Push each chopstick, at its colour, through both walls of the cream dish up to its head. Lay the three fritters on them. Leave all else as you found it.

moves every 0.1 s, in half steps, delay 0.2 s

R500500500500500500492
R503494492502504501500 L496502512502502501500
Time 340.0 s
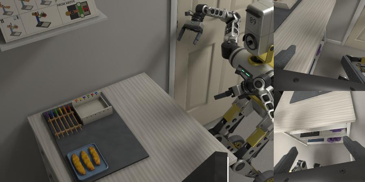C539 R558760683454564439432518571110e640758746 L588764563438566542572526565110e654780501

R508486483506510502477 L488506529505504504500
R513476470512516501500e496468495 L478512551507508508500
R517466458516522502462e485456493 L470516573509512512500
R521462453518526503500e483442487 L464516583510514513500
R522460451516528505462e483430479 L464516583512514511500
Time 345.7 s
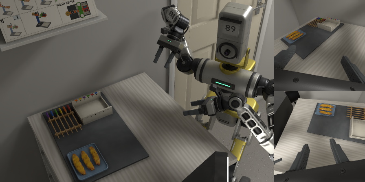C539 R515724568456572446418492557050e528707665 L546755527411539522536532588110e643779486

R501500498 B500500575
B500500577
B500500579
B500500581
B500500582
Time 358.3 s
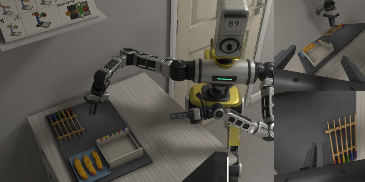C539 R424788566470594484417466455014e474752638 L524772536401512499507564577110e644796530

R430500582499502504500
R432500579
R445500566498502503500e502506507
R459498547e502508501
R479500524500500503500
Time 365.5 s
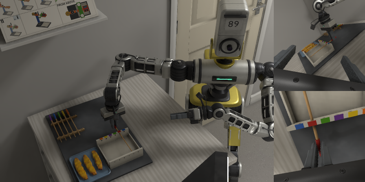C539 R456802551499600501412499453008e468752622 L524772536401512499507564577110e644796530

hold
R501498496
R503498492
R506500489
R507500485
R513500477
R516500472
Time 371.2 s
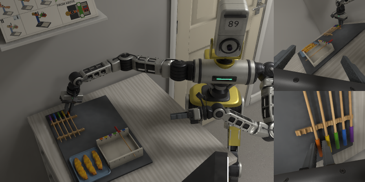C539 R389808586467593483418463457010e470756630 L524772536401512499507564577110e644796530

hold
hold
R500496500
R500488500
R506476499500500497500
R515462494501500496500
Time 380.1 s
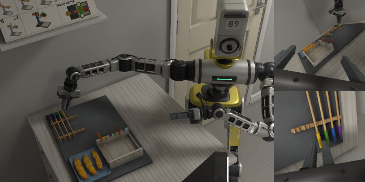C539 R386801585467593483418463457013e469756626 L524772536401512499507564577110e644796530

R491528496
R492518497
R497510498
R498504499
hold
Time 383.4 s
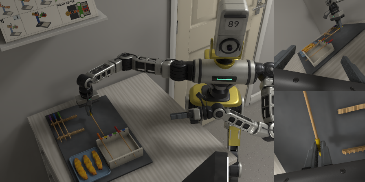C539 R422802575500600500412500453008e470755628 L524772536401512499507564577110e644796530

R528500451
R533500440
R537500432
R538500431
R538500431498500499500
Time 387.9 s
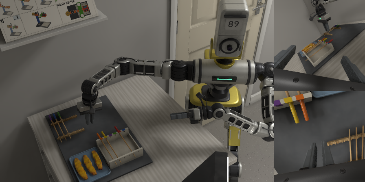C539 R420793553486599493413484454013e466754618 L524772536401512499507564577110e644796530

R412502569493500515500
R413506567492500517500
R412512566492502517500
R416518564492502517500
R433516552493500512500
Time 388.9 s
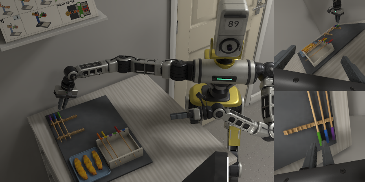C539 R383797583464591481419459457013e468755623 L524772536401512499507564577110e644796530

hold
R498502499
R495512496
R490524493
R487534490
R486538489
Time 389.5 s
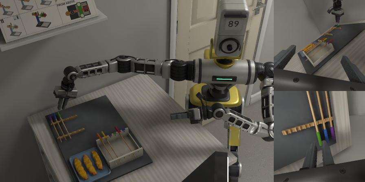C539 R382799583464591481419459457013e467755621 L524772536401512499507564577110e644796530

R486534492
R489526494
R492518497
R496510499
hold
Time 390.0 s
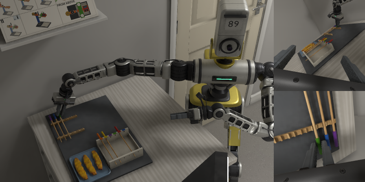C539 R378807580464591481419459457013e466755615 L524772536401512499507564577110e644796530

hold
R501500498500500500487
hold
hold
hold
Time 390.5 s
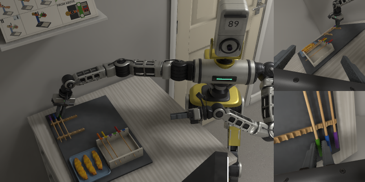C539 R378808580464591481419459457008e466755615 L524772536401512499507564577110e644796530

R500498500
R500490500
R503480500
R520468500501500496500e504504518
R543458503504500491500e509510534
R572462505508500486500
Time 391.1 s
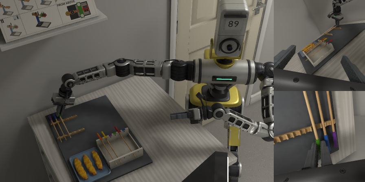C539 R379805580464592482419460457008e466755617 L524772536401512499507564577110e644796530

R598474507510500480500
R611486506513500477500
R614496506514500475500e519508545
R616502506512500474500e518510539
R615506504511498476500e518508536
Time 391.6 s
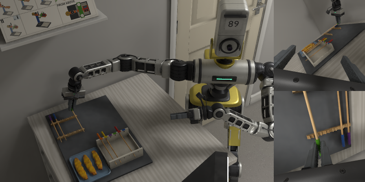C539 R402797581479597490414476455008e471757631 L524772536401511499507564577110e644796530

R602512505510498477500e515504529
R583518503510500480500e511508518
R559520502507500485500e509506514
R534518501
R514510501501500496500
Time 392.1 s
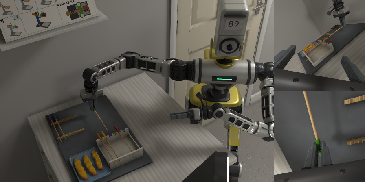C539 R429800583497600499412497453008e475759638 L524772536401511499507564577110e644796530

hold
hold
R506500492
R509500484
R509502482
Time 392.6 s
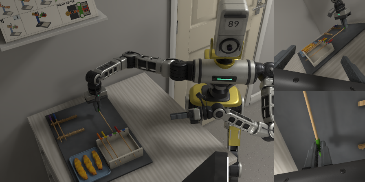C539 R432802583500600500412500453008e475759639 L524772536401512499507564577110e644796530

R511502478
R519500465
R528500451
R532500439
R535500434
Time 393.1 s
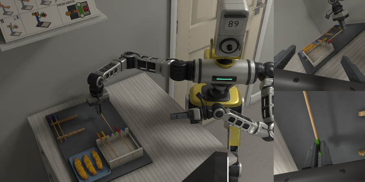C539 R436802575500600500412500453008e473758635 L524772536401512499507564577110e644796530

R538500431e481496455
R538500431e482498454
R535498434e484494452
R532498441
R523500457
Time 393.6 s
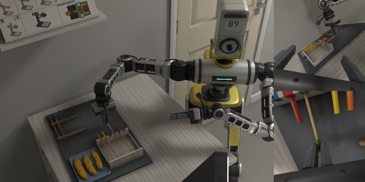C539 R446802557500600500412500453008e468757623 L524772536401512499507564577110e644796530

R513502473
R507500488
hold
hold
hold
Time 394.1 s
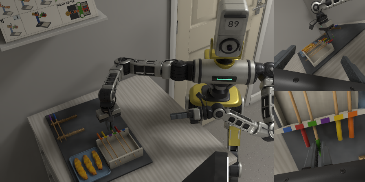C539 R450802548500600500412500453008e467755618 L524772536401512499507564577110e644796530

R501500498
R502500497
R504500491
R507500485
R513500477
R516500472
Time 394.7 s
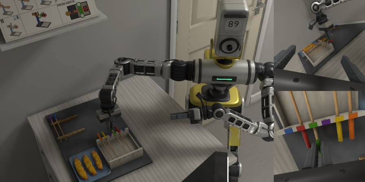C539 R451802547500600500412500453008e466755616 L524772536401512499507564577110e644796530

R513500477
R507500485
R503500492
hold
hold
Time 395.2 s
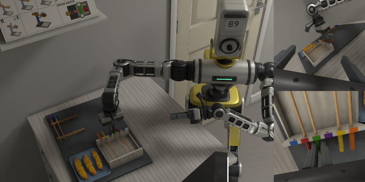C539 R454802541500600500412500453008e465754612 L524772536401512499507564577110e644796530

R500500500500500500510
R500500500500500500505
R500498500
R497484500
R492468504499500502500
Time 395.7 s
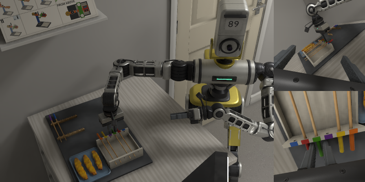C539 R454802541500600500412500453013e465754612 L524772536401512499507564577110e644796530

R469462517498500506500
R443466529494500511500
R421478541492500514500
R409490547492500517500e511516538
R405496548492500517500
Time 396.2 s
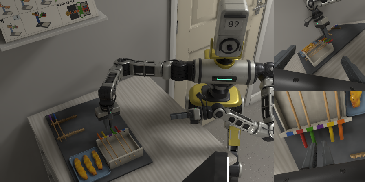C539 R445794546494600497412493453013e466755617 L524772536401512499507564577110e644796530

R405498548489500517500
R406500551491500518500
R404498550491500518500
R405498548491500518500
R405500548491500518500e506508515
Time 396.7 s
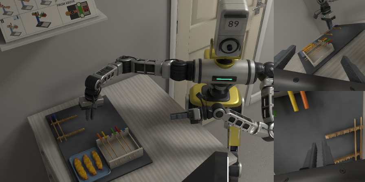C539 R419793559478597488415475454013e469757625 L524772536401512499507564577110e644796530

R406504547491500518500e504510508
R406510547491502518500e502506504
R408516548491502518500e498502499
R412518546492500517500e497504490
R427514537492500514500e497502488
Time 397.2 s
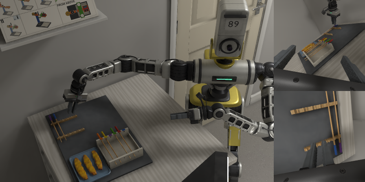C539 R393794573463591481420458458013e469758627 L524772536401512499507564577110e644796530

R448510526494500511500e495502486
R473506512
hold
hold
hold
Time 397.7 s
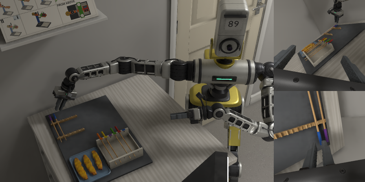C539 R378797581455586477424449460013e468759624 L524772536401512499507564577110e644796530

hold
hold
R500500497
hold
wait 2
R495510496
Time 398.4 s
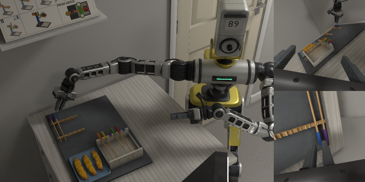C539 R379797580454586477424449460013e468759624 L524772536401512499507564577110e644796530

R488524493
R482534491
R482536491
R484532491
R488524493
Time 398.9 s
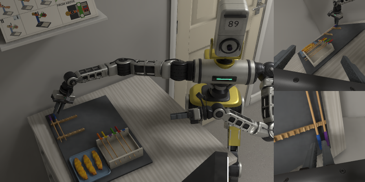C539 R375804579455586477424449460013e467758619 L524772536401512499507564577110e644796530

R491514496
R494508498
hold
hold
R500500500499500502487
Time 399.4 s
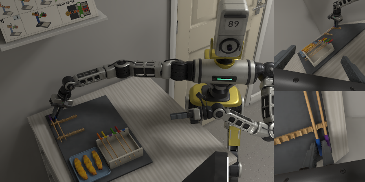C539 R373808578454586477424449460013e466757615 L524772536401512499507564577110e644796530

hold
hold
hold
hold
R500492500
R502482501501500498500
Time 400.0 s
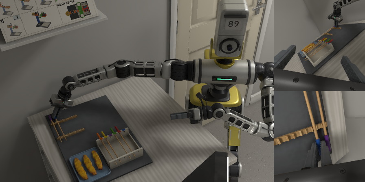C539 R373808578454585476425448460008e466758615 L524772536401512499507564577110e644796530

R516468502501500496500
R535460504503500492500
R563466510507500488500
R587476514511500483500e518514559
R601482516510500480500e520520556
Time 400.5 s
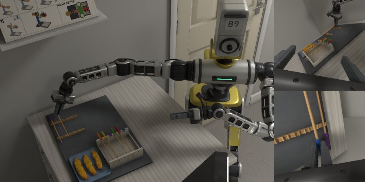C539 R381800579459589479422454459008e468758622 L524772536401512499507564577110e644796530

R605488514510500477500
R605496514511500478500
R606502516513500477500
R606504516511498476500e519508535
R607506514511498476500e520510533
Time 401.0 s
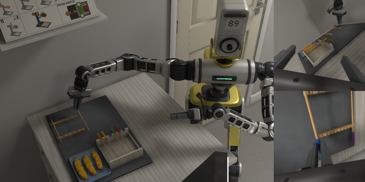C539 R409796583476596489415473455008e474760637 L524772536401511499507564577110e644796530

R606506513510500477500e520500533
R600508514510500477500e521472536
R584514511509500482500e519464532
R567518508507500485500e514482521
R546518505504500488500e509498512
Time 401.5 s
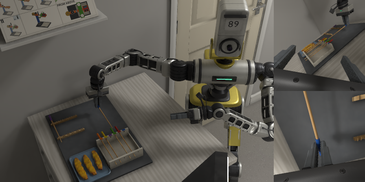C539 R435798587494600498412493453008e480757646 L524772536401511499507564577110e644796530

R529514505503500492500e505502506
R515508504
hold
hold
hold
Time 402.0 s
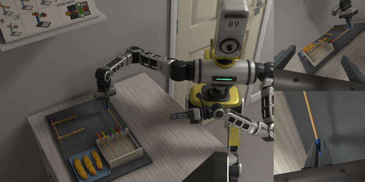C539 R443801588499600500412500453008e481757648 L524772536401512499507564577110e644796530

R503500492
R505498486500498500500
R508498483
R510500480
R518500466
R528500451
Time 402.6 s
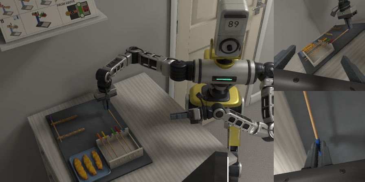C539 R444801585499600501412500453008e480757646 L524772536401512499507564577110e644796530

R534500438
R537500432e475502461
R538500431498500499500e474504452
R537500432
R535500434
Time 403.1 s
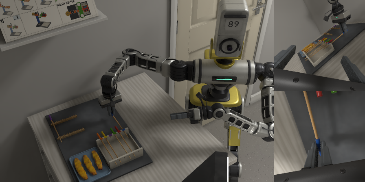C539 R452801570499600501412500453008e473756636 L524772536401512499507564577110e644796530

R532500441
R523500457
R513500473
R507500488
hold
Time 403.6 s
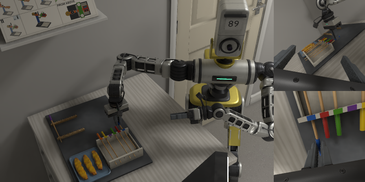C539 R460801555500600500412500453008e469754625 L524772536401512499507564577110e644796530

hold
hold
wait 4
R498500499
R501500496
R504500491
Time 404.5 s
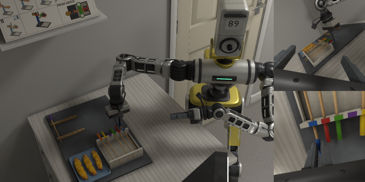C539 R461801554500600500412500453008e469754625 L524772536401512499507564577110e644796530

R507500485
R513500477
R515500471
R513500477
R508498486
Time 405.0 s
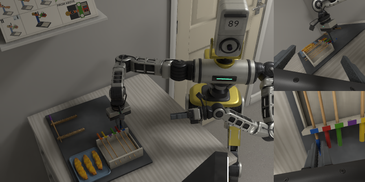C539 R463801549500600500412500452008e467754620 L524772536401512499507564577110e644796530

R503500492
hold
R500500500
hold
R500500500500500500510
R500500500500500500505
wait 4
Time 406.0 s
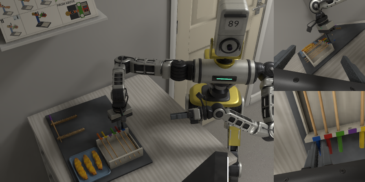C539 R465801547500600500412500453008e467753618 L524772536401512499507564577110e644796530

hold
hold
R500498500
R497484500
R490468503499500502500
R469464511498500506500
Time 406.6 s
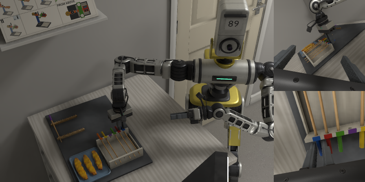C539 R464800547500600500412500453013e467753618 L524772536401512499507564577110e644796530

R441470521494500511500e507508518
R418482528492500514500e508510529
R405492533492500517500e511508536
R401496535491500518500e512506537
R401498535490500520500e511506531
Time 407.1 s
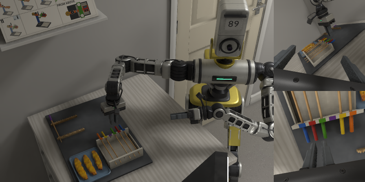C539 R450793552491599495412490453013e468755624 L524772536401512499507564577110e644796530

R399498534490502520500e509502524
R399500534491502518500e509502522
R401498535491500518500e506502515
R401498535490500520500e504504511
R402500533490500520500e504506508
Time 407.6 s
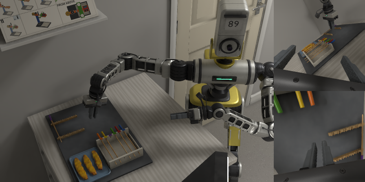C539 R422793562474596487415471455013e471756631 L524772536401512499507564577110e644796530

R402502533490500520500e500508500
R402506533490500520500
R402514533489500517500
R402518533489500517500
R407518530491500518500
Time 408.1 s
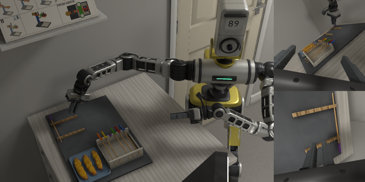C539 R395793571458588478422452459013e471757630 L524772536401511499507564577110e644796530

R425516523492500517500e491510476
R446510514493500512500
R472504507
R492500501
hold
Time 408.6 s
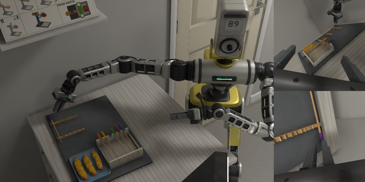C539 R375797579447580472429440462013e469758625 L524772536401512499507564577110e644796530

hold
hold
hold
R494510495
R486522492
R480532487
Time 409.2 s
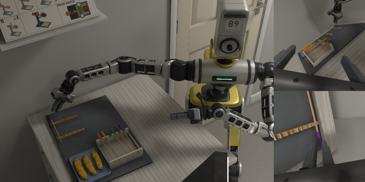C539 R374798578447580472429440462013e468758624 L524772536401511499507564577110e644796530

R478536486
R481532488
R485522493
R488512496
R492506497
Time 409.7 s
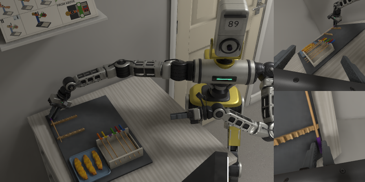C539 R369807575447580472429440463013e466757614 L524772536401512499507564577110e644796530

hold
R500502500
hold
R500502500500502500487
hold
R500502500500500500500
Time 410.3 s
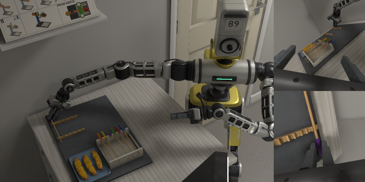C539 R368807575446580472429440463013e465756612 L524772536401511499507564577110e644796530

hold
hold
hold
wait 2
R500496500
R500488500
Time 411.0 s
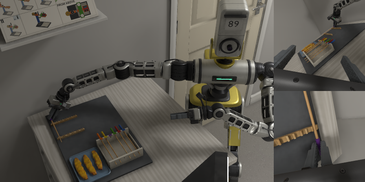C539 R368807575446580472429440463008e465757612 L524772536401512499507564577110e644796530

R508476499501500498500
R523462500503500492500
R548460504508500486500
R575466507511500478500
R593476510514500475500e514508551
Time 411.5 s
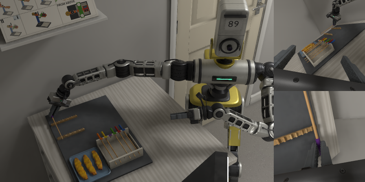C539 R373800575451583475426445461008e466756617 L524772536401512499507564577110e644796530

R601484509515500471500e516510542
R605494507516500469500e511506531
R607502508516498469500e509504527
R608508510514498468500
R608508510515500467500
